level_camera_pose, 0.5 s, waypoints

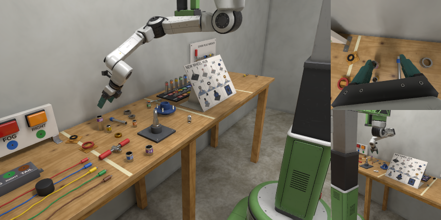R -339 430 1124, -56 79 25, 40 0 92, 76. Base. Camera 567, -2 40 92, 100 5 0
R415607531444579525540500592076 B500500500

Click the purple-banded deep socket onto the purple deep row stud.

R405614517441579515524500597076
